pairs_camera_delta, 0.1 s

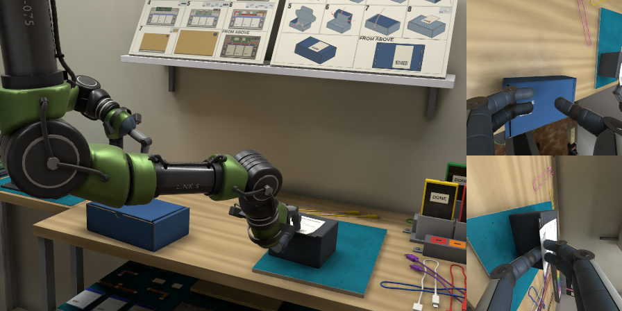R 117 151 1041, 44 21 87, 24 -97 11, 0, tips 0 -8 145, 12 7 146, -12 6 147. L -237 28 1264, 40 91 10, 76 -26 -60, 27, tips 0 23 129, 12 -22 131, -12 -22 130. Base. Camera 1308, 5 -97 -24

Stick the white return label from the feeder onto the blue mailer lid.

R: position x=-4 y=-35 z=-20 rotation rx=+0.7 ry=+0.2 rz=-0.5 thumb thumb_x=+0 thumb_y=+9 thumb_z=-4 index index_x=+0 index_y=-6 index_z=-2 middle middle_x=+0 middle_y=-6 middle_z=-3 | L: position x=-1 y=+0 z=+0 rotation rx=+0.0 ry=+0.0 rz=+0.0 grip=+1 thumb thumb_x=+0 thumb_y=+0 thumb_z=+0 index index_x=+0 index_y=+0 index_z=+0 middle middle_x=+0 middle_y=+0 middle_z=+0 | base forward=+0 left=+0 turn_left=+0.0
